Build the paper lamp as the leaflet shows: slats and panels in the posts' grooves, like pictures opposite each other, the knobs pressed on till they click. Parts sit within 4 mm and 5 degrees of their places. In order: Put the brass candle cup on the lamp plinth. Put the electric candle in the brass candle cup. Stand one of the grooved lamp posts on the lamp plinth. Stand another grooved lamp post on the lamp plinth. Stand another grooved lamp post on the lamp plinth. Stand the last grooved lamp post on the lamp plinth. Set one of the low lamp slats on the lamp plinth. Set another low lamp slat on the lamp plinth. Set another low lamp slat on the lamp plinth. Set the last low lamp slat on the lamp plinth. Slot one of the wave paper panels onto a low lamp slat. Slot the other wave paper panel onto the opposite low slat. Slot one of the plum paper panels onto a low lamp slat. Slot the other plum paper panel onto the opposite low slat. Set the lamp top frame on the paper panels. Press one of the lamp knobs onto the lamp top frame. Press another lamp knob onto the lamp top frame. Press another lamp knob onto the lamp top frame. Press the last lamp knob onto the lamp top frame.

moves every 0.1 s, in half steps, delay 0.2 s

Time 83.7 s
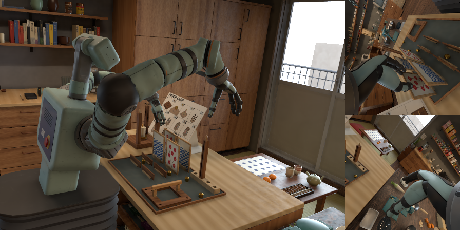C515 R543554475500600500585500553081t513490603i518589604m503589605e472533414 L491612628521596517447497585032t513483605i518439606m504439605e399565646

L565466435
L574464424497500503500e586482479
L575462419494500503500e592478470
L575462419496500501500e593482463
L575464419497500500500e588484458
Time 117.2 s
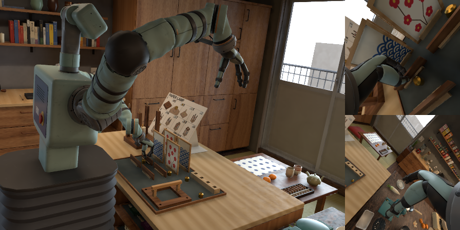C515 R545532476500600500585499553081t513490603i518589604m503589605e477510412 L479655614491599515415500447001t513466604i518453604m503453604e414572637

L489422504
L482402511e476432515
L480394527502498501500
L480394543504498505500
L490396557504500505500
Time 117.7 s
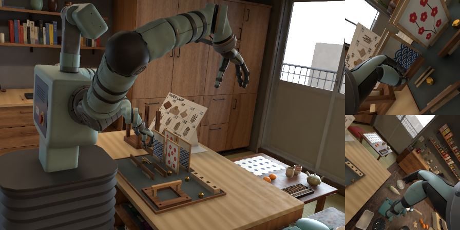C515 R545532476500600500585500553081t513490603i518589604m503589605e476511412 L477639616492599515415501447000t513466604i518452604m503453603e410561640

L498402569504500505500
L504412581504500505500
L507422590502500504500
L508430596
L507436600500500500500
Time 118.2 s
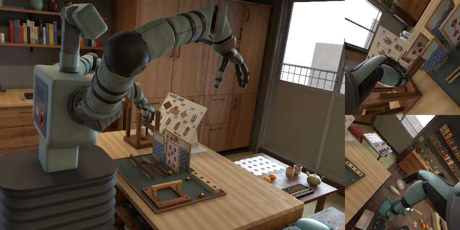C515 R545532476500600500585499553081t513490603i518589604m503589605e477511412 L476610635487598518415499447000t513466604i518452604m503453603e396541642

L505446606496500499500
L503456610494500498500
L499464612494500495500
L496474609492502494500e506500499
L493486600492502494500e514506501
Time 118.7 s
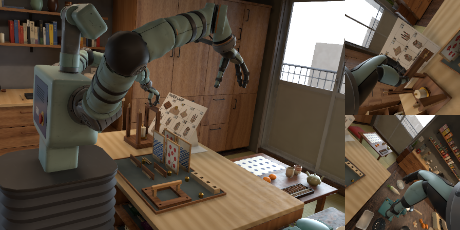C515 R545532476500600500585499553081t513490603i518589604m503589605e477511412 L479596664487598514415496447000t513466604i518452604m503453603e392539642

L490492587495500494500e519518504
L487500570498500496500
L488506553
L492510534
L495510516
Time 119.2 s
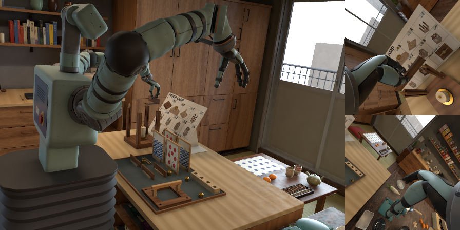C515 R545532476500600500585499553081t513490603i518589604m503589605e476511412 L478594688492599507415496448000t513466604i518452604m503453603e396542642

L498508506
hold
hold
L497498498
hold
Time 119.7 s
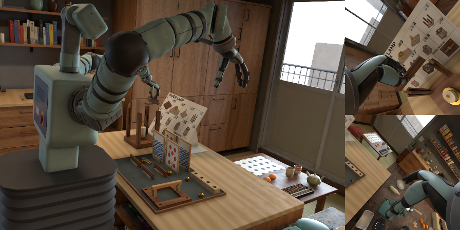C515 R545532476500600500585499553081t513490603i518589604m503589605e476511412 L478596692492599508415497448000t513466604i518452604m503453603e397544642

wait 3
L500496497
hold
L498496496
hold
hold
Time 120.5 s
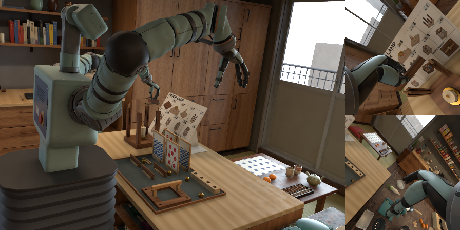C515 R545532476500600500585499553081t513490603i518589604m503589605e476511412 L478596692492599508415497448000t513466604i518452604m503453603e397544642

hold
L500500497
L500502497500498503500
L497500498
L497500498502498501500
L497510498
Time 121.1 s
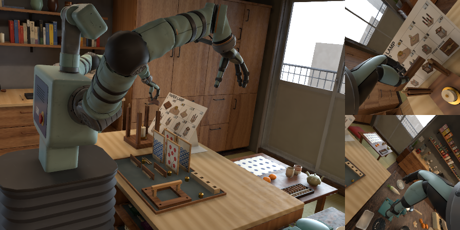C515 R545532476500600500585499553081t513490603i518589604m503589605e476511412 L478597692490599508415496447000t513466604i518452604m503453603e397544642

L498518499
L498520499
L498518499
L498510499
L498502499
